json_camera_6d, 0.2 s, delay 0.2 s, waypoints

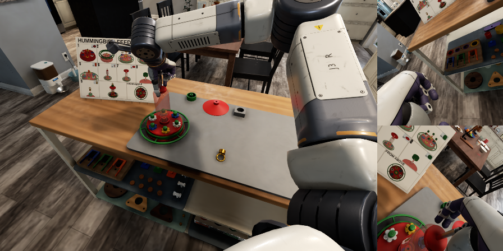R -101 -134 625, 1 72 69, 12 -68 72, 51, tips 15 14 124, 24 79 125, 6 80 125, -10 40 66, -21 39 60. L -503 293 375, -1 66 75, 14 75 -65, 23, tips 17 -20 106, 16 -73 108, 6 -44 74, -10 -40 66, -21 -39 59. Base. Head -33 44. Camera 547, 0 -72 -69
{"right": {"position": [-0.101, -0.134, 0.625], "rotation": [-0.993, -0.079, 0.093, 0.122, -0.684, 0.719], "gripper": 0.051, "thumb": [0.015, 0.014, 0.124], "index": [0.024, 0.079, 0.125], "middle": [0.006, 0.080, 0.125], "ring": [-0.010, 0.040, 0.066], "little": [-0.021, 0.039, 0.060]}, "left": {"position": [-0.503, 0.293, 0.375], "rotation": [0.991, -0.094, 0.098, 0.136, 0.745, -0.653], "gripper": 0.023, "thumb": [0.017, -0.020, 0.106], "index": [0.016, -0.073, 0.108], "middle": [0.006, -0.044, 0.074], "ring": [-0.010, -0.040, 0.066], "little": [-0.021, -0.039, 0.059]}, "base": [0.000, 0.000, 0.000], "head": [-0.573, 0.761]}

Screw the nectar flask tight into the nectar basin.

{"right": {"position": [-0.100, -0.134, 0.625], "rotation": [-0.753, 0.454, -0.476, -0.658, -0.519, 0.546], "gripper": 0.052, "thumb": [0.015, 0.014, 0.124], "index": [0.024, 0.080, 0.125], "middle": [0.006, 0.079, 0.125], "ring": [-0.010, 0.041, 0.065], "little": [-0.021, 0.039, 0.059]}, "left": {"position": [-0.503, 0.294, 0.375], "rotation": [0.991, -0.094, 0.100, 0.137, 0.740, -0.658], "gripper": 0.024, "thumb": [0.017, -0.020, 0.106], "index": [0.016, -0.073, 0.108], "middle": [0.006, -0.044, 0.074], "ring": [-0.010, -0.040, 0.066], "little": [-0.021, -0.038, 0.060]}, "base": [0.000, 0.000, 0.000], "head": [-0.565, 0.760]}
